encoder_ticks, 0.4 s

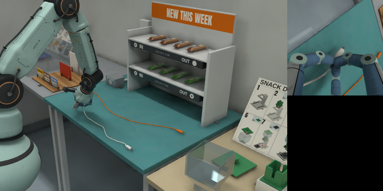R joints -5 31 125 78 39 -97, 363 195 43, 1 63 -78, 87 37 31, 2, tips 0 -10 132, 5 3 130, -8 7 132. Torso joints 239. Base. Camera -321 -1084 726, 60 69 -41, 75 -66 1
1988,2400,3472,2938,2490,947,2,0,-10,132,5,3,130,-8,7,132,239,0,0,2048

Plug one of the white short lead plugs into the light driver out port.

1994,2406,3483,3016,2510,897,0,0,-5,129,2,1,127,-2,1,127,239,0,0,2048
